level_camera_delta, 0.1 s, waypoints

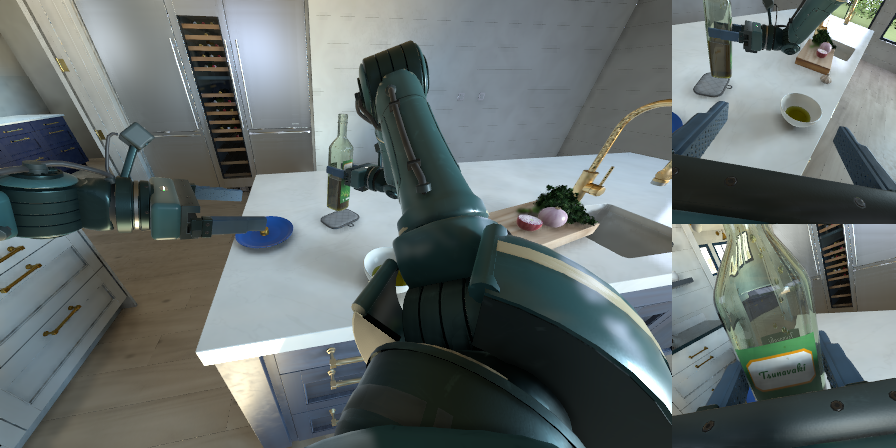R 6 236 690, -75 1 66, 66 8 75, 61. L -151 179 326, 76 33 55, 59 0 -81, 110. Camera 473, 0 54 84, 100 0 0

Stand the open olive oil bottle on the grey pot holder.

R506554580507504493490 L501500499500500500500
